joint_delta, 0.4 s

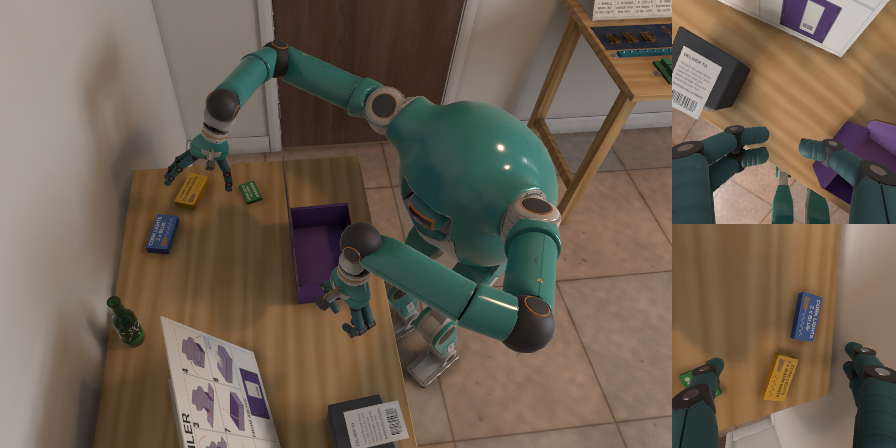R joints 87 92 -39 106 83 -89 63, 561 -388 151, 37 -9 -92, 82 -42 38, 126, tips 0 -76 145, 12 74 147, -12 74 147. L joints 131 65 -76 103 -77 94 -20, 517 138 182, 13 1 -99, 4 -100 -1, 28, tips 0 23 129, 12 -22 130, -12 -22 131. Torso joints 359. Base. Camera 871 536 1172, -39 -48 -79, -80 60 3

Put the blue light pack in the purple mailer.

R567409439375455461185500t500500500i500500500m500500500 L500500500500500500500501t500500500i500500500m500500500 B500500500
